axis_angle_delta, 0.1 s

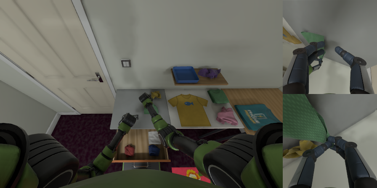R 664 -42 901, 66 21 -72, 17 89 42, 0, tips 0 -1 143, 12 3 146, -12 4 146. L 430 65 925, 42 -37 -83, 14 93 -34, 26, tips 0 22 145, 12 -21 146, -12 -21 146. Base. Head 0 55. Camera 105 0 1758, 57 0 -82, 0 -100 0

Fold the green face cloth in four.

right position: 0.0 -0.3 0.1; rotation: 0.49 -0.11 0.86 4.0; thumb: 0.0 2.6 -1.8; index: 0.0 -2.2 -1.3; middle: 0.0 -2.2 -1.3
left position: 0.4 -0.5 -0.6; rotation: -0.21 0.46 0.86 12.1; gripper: 2.6; thumb: 0.0 0.1 -0.1; index: 0.0 0.0 0.0; middle: 0.0 0.0 0.0
base: 0.0 0.0 0.0
